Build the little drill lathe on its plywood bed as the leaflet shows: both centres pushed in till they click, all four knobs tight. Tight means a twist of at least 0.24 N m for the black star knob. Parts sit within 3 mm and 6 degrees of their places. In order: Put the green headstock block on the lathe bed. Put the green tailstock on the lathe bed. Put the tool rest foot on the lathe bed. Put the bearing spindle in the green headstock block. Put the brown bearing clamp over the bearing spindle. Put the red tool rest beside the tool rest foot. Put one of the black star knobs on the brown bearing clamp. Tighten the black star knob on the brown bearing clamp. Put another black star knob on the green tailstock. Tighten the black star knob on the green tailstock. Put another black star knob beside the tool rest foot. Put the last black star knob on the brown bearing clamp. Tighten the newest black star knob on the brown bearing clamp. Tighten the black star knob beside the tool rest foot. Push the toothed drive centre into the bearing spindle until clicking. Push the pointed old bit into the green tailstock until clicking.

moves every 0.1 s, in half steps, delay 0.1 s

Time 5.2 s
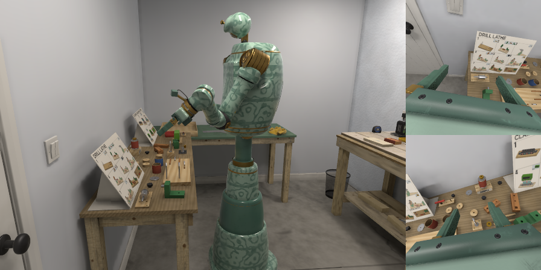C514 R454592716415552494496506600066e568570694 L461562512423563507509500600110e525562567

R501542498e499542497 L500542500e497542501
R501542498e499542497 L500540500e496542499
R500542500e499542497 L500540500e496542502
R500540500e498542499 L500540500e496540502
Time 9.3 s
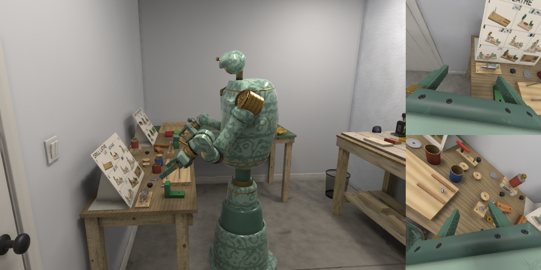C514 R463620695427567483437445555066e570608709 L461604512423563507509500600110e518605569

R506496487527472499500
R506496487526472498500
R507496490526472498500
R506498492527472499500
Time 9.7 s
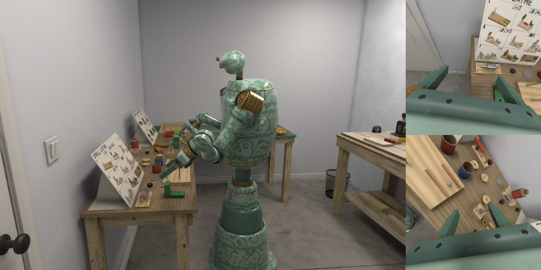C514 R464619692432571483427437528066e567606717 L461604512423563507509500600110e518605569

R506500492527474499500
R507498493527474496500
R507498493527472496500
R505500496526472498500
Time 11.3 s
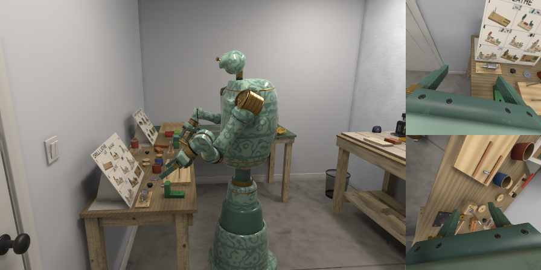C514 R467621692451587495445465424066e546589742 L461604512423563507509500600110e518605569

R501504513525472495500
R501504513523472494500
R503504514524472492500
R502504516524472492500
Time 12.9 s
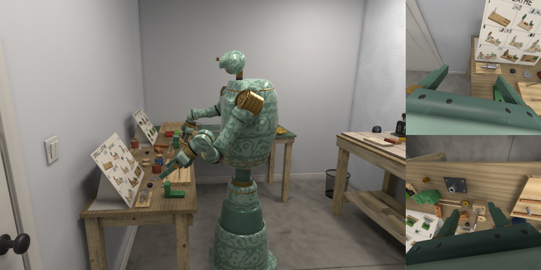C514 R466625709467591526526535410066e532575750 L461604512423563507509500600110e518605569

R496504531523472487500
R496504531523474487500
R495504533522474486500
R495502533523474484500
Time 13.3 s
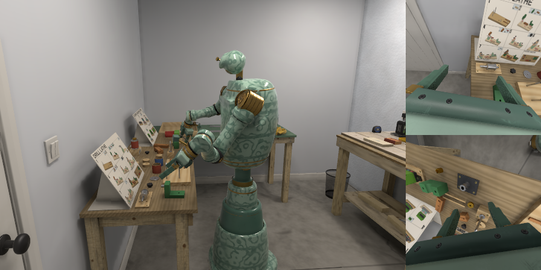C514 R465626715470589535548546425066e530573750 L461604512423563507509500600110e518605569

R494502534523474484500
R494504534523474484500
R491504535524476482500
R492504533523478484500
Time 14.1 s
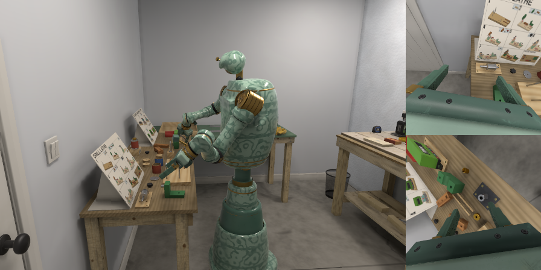C514 R463628726474583549574549455066e528572750 L461604512423563507509500600110e518605569

hold
hold
hold
R501500503
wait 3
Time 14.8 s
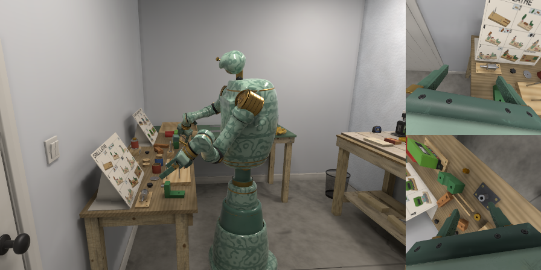C514 R463628727474583549574549454066e528572751 L461604512423563507509500600110e518605569

R497500515510490492500
R492502530518480483500
R488504540523476480500
R486504542523476480500
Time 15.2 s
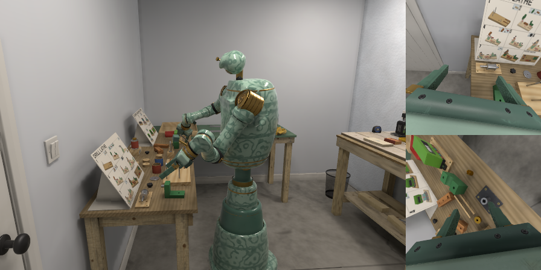C514 R461628731476581554582547466066e527572750 L461604512423563507509500600110e518605569

R486506542522476478500
R485506543522478478500
R484508545522480478500
R481510545522480478500
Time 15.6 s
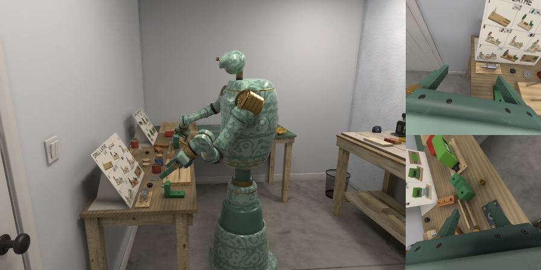C514 R458630740479575563592536488066e525572750 L461604512423563507509500600110e518605569

R480512547523480477500
R476510549523480477500
R476512549523480477500
R474514550523480477500
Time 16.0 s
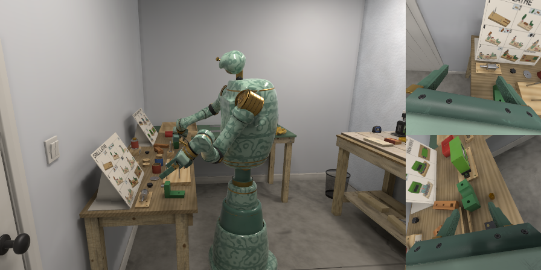C514 R454632751482567572598519507066e522574748 L461604512423563507509500600110e518605569

R474514550523480477500
R476512546520482477500
R485508529513488487500
R496502509505496496500
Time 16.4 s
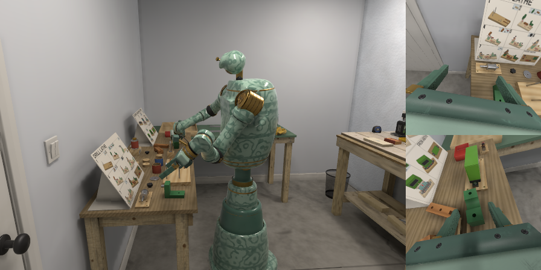C514 R448635761483558579598500521066e519576746 L461604512423563507509500600110e518605569

hold
hold
R497514508499500502497
R494526516
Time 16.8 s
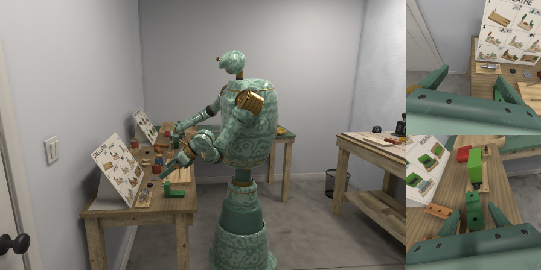C514 R448636761482558580598499522065e519576745 L461604512423563507509500600110e518605569

R495532518501498503500
R497530515
R497528515
R495528514500500500497
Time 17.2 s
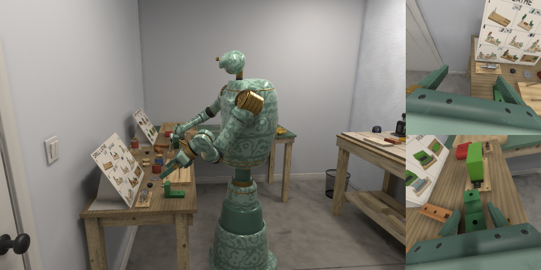C514 R447642765481557580597500523063e518579744 L461604512423563507509500600110e518605569

R495530514
R497528512
R499514509
R501504503
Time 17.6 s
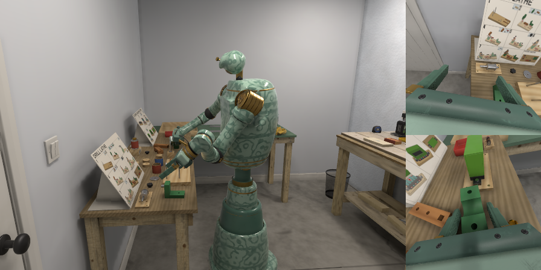C514 R446649768482557580597500522060e517581742 L461604512423563507509500600110e518605569

hold
R501500498500500500460
R500500500500500500460
R500500500500500500460
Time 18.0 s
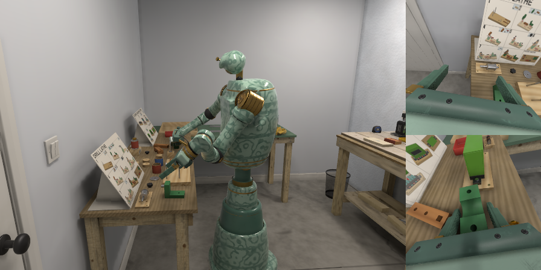C514 R446649768482557580597500522041e517581742 L461604512423563507509500600110e518605569

R500498500500500500490
R500498500500500500490
R500498500499500502490
hold
R500500500500500500500
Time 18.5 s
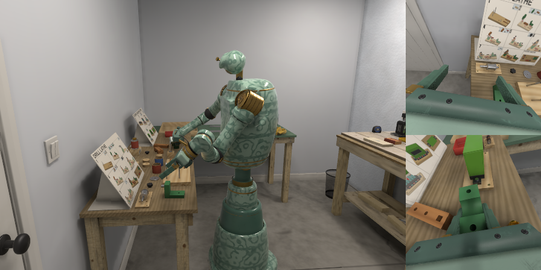C514 R446649768481557580597501523040e517581742 L461604512423563507509500600110e518605569

hold
hold
hold
R501480498
R501460498
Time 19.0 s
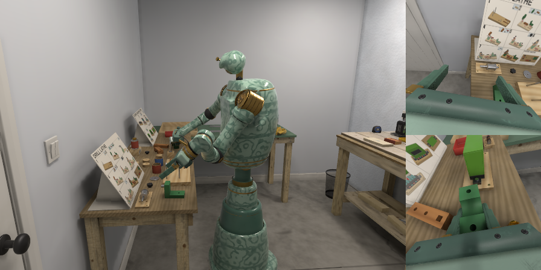C514 R446649768481557580597500523040e517580742 L461604512423563507509500600110e518605569

R502442501
R502430501
R502418501
R499410502
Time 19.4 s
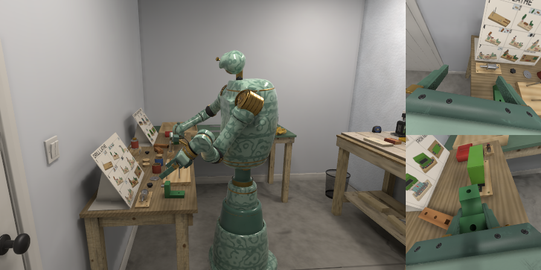C514 R446636768481557580597501523040e520573747 L461604512423563507509500600110e518605569

R499404502
R502410501
R502442501
hold
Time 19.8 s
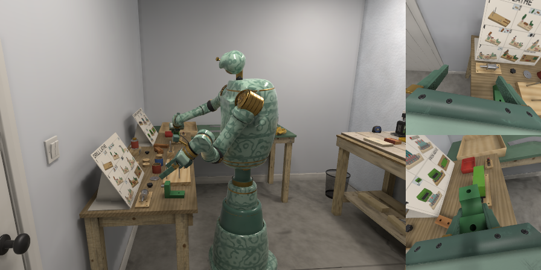C514 R446617768481557580597501523040e521565752 L461604512423563507509500600110e518605569

R499494502
hold
hold
hold
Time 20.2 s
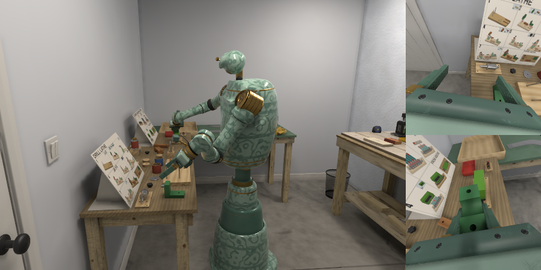C514 R446616768481557580597501523040e521565752 L461604512423563507509500600110e518605569

B498500504
B492498516
B484496532
B477494546
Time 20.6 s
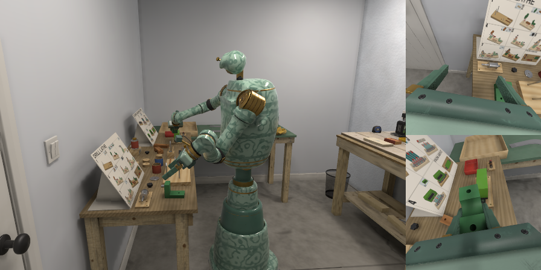C514 R442617764478557579596500527040e518565751 L469605508423564504504500600110e524605568

B471493558
R503498499 B467492566
B465491569
B466491567
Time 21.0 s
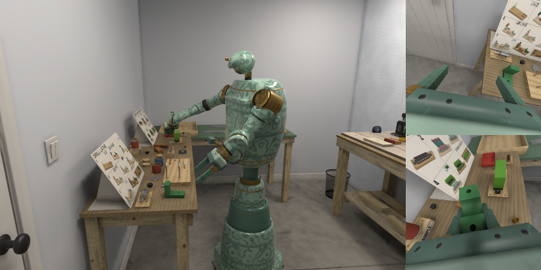C514 R431616744463557573590500545040e508565746 L506605498423563489486500599110e547605567

B470492560
B476494549
B483496534
B491498518
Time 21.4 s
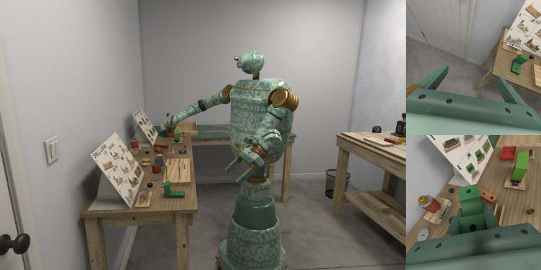C514 R425616728453557567582501557040e501565740 L535604496426563478471500596110e566605570

hold
hold
hold
hold
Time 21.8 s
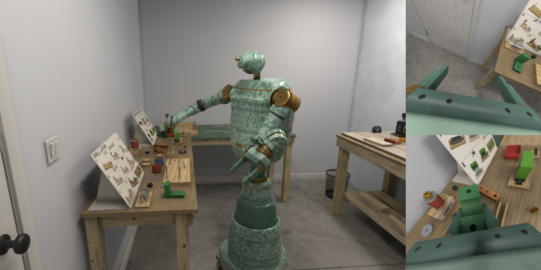C514 R424616727452557566581500558040e500565740 L536604496426563477470500595110e567605570

R514488454500490500500
R524478407500480500500
R525476387500476500500
R525478387500476500500
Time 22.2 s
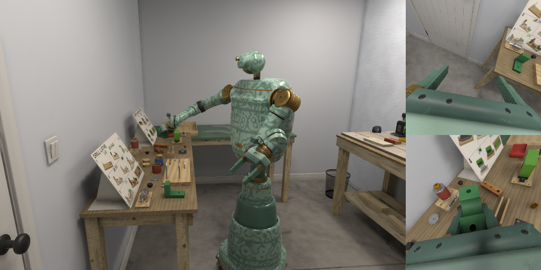C514 R428613712445558560574500567040e499568737 L536604496426563477470500595110e567605570

R525482387500476500500
R528486386500474500500
R528492386502474501500
R528496386502474501500
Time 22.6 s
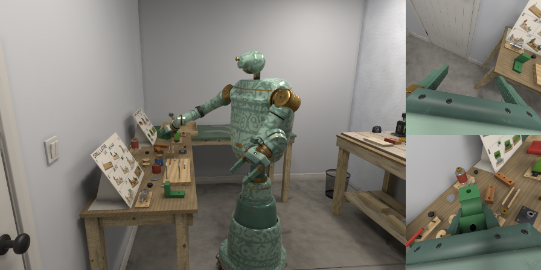C514 R434610687435557549560500580040e497578728 L536604496426563477470500595110e567605570

R527496385499476502500
R527498385497476501500
R528498386500474500500
R528498386500474500500e488526429
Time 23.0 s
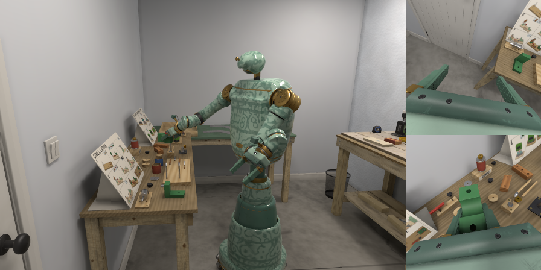C514 R440610663427557537545500589040e495588713 L536604496426564477470500595110e567605570

R531500386500474500500e488520429
R531500386500474500500e489516427
R530500388500474500500e490510426
R528502386500476500500e489504427
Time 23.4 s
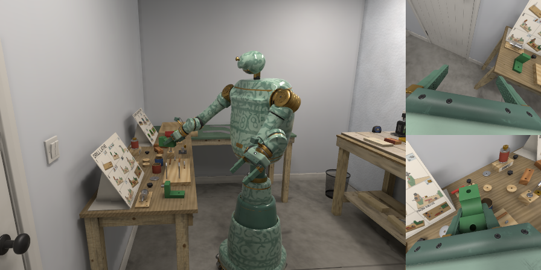C514 R446610638421557523527500596040e493592697 L536604496426563477470500595110e567605570

R528506386499476502500
R531510386498474499500
R532514389498474499500
R532518389498474499500
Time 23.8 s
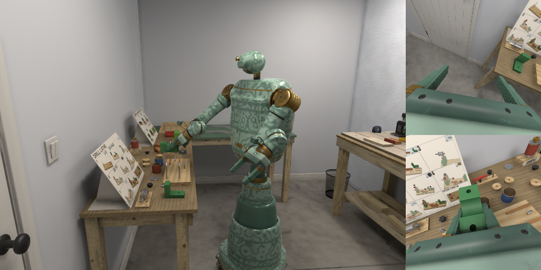C514 R452612613418557508510500600040e491591681 L536604495426564477470500595110e567605570

R530520388498474499500
R527520395500476500500e493476432
R516514436500484500500
R507506478498494499500
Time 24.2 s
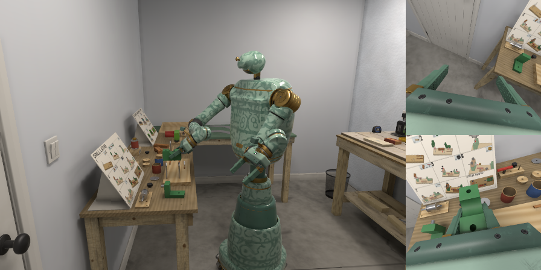C514 R458616593418557496494499600040e490587667 L536605495426564477470500595110e567605570

R502500501
hold
hold
hold
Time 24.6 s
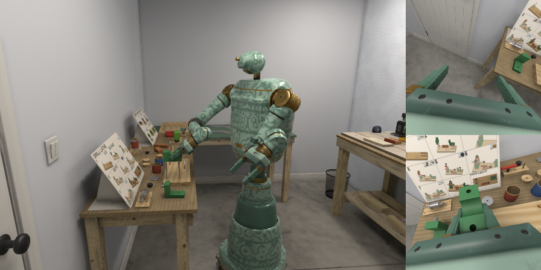C514 R458616593418557495494500600040e490587667 L536604496426563477470500596110e567605570

hold
R502500501
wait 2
R500498500
hold
R500502500
R498506499
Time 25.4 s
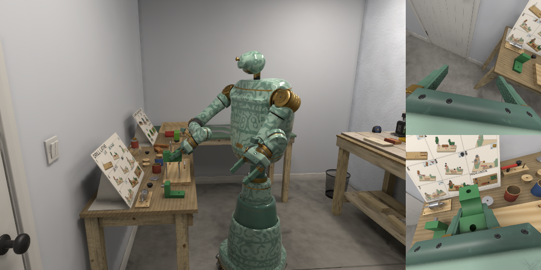C514 R458616593418557495494500600040e490587667 L536604495426563477470500596110e567605570

R497510498
R498510499
R502510501
R503510499
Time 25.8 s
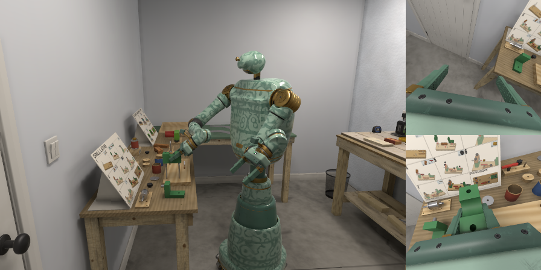C514 R457619592418557495494500600040e490587667 L536604495426563477470500596110e567605570

R502508501
hold
hold
R500498500
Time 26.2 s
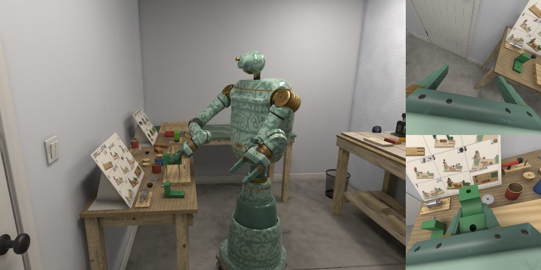C514 R457620592418557495494500600040e490588667 L536604496426563477470500596110e567605570

hold
R500510500
R502530501
R502544501
R502548501
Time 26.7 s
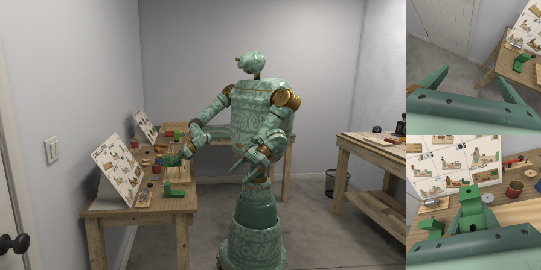C514 R457625592418557495494500600040e491588667 L536604495426563477470500596110e567605570

R502546501
R502548501
R502546501
R502544501
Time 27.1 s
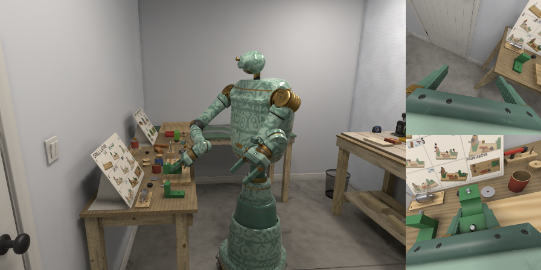C514 R457636592418557495494500600040e493590666 L536604495426563477470500596110e567605570

R502536501
R502526501
R502514501
Re497494498
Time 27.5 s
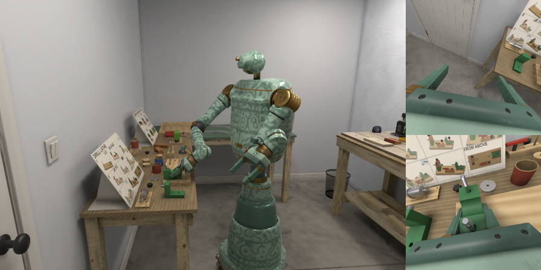C514 R457642592418557495494500600040e495591665 L536604495426563477470500596110e567605570

hold
R500500500
hold
R500502500500500500511
hold
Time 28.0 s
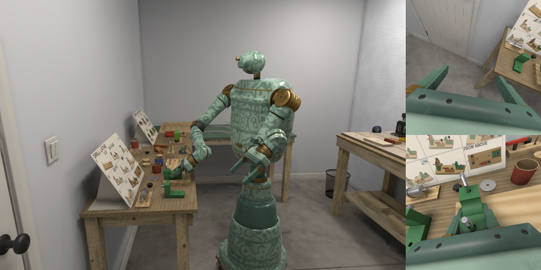C514 R458642592418557495494500600040e494591665 L536604496426563477470500596110e567605570

hold
R500498500
hold
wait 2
R516470501 L483482500487510498500
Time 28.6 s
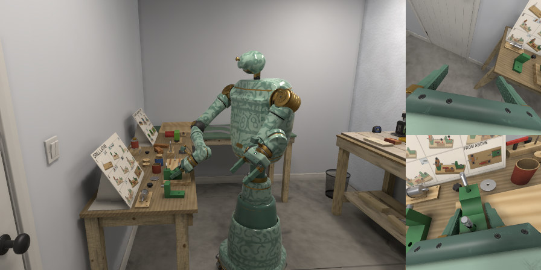C514 R458643592418557495494500600051e494591664 L536604496426563477470500596110e567605570

R532438502 L463464501474520499500
R533420505 L456456501468524500500
R526414508500500500500 L456458501468524500500
R514402512500498500500 L456458501469522499500
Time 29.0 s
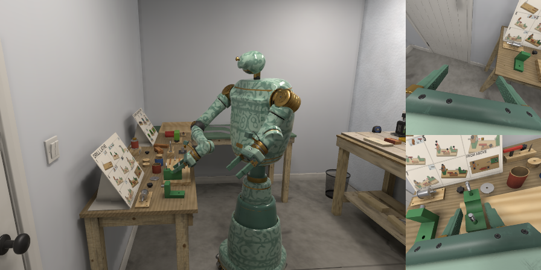C514 R463630593418557494493500600051e494592668 L529597496423560476484518597110e566604568

R501394520500496500500 L456458501469522499500
R488404540500490500500e473480544 L457458503468524500500
R479422563501486498500 L458458505467524499500
R472448585501482498500 L457458507467522499500
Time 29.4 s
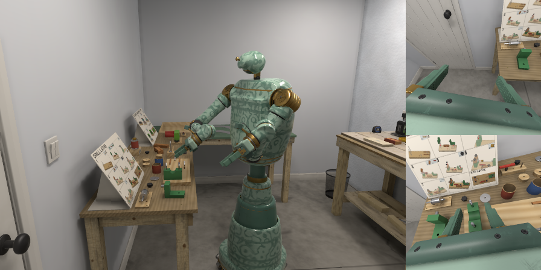C514 R463610599419558489487501599051e489588677 L519589496420555477501540592110e565603565

R467472599501478498500 L458460508468522498500
R466488605501476498500 L460462509468522498500
R467498606502476497500 L461462512468522500500
R468500604502476497500 L461462512468520500500
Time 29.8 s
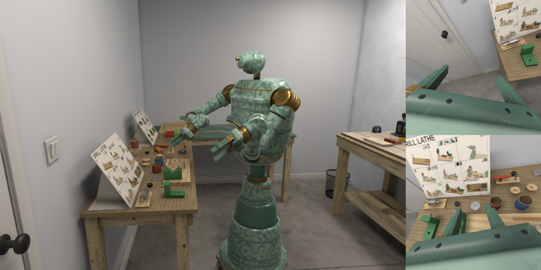C514 R456604620423559477471500596051e484575708 L510580497417551477516561578110e565602562

R468498604502474497500 L462462513468520498500
R470500605501474496500 L463462516466520497500
R471500604501476496500 L462464518467520499500
R471500604501476496500 L463466519467520499500
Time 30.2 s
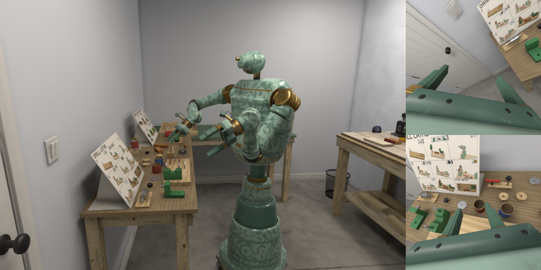C514 R449605642430561464454500589051e493557736 L502572501415547478527577557110e564600559

R470500602501474496500 L464468517468520498500
R470500602499474497500 L465468520466520497500
R471498596499476497500 L466468523466520497500
R483496561 L467472524466520497500
